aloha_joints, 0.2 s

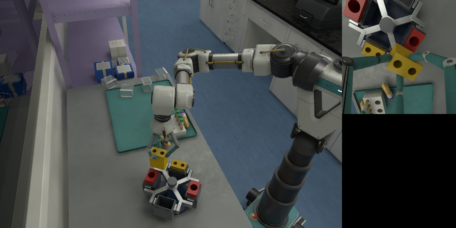R joints 62 63 -58 114 79 -102 107, 523 -361 226, 2 -3 -100, 50 -87 4, 40, tips 0 -22 198, 23 16 199, -24 16 199. Torso joints 445. Base. Camera 955 177 1054, -50 -56 -66, -75 66 1
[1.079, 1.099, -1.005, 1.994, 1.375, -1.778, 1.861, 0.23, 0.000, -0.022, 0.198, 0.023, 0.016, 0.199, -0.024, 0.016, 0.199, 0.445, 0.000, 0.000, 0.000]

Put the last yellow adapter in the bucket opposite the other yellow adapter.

[1.123, 0.937, -1.035, 1.928, 1.328, -1.827, 1.929, 0.14, 0.000, -0.015, 0.196, -0.005, 0.008, 0.190, 0.004, 0.008, 0.190, 0.445, 0.000, 0.000, 0.000]
